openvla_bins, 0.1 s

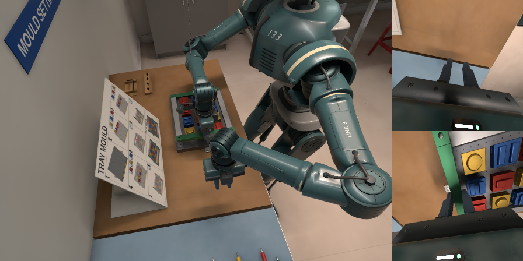R 37 13 991, 6 65 76, -16 -74 65, 22. L 83 166 792, 6 65 76, 99 -16 5, 26. Base. Camera 832, -6 -65 -76

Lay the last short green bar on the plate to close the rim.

128 129 129 128 128 128 0 128 128 128 128 128 128 60 128 128 128
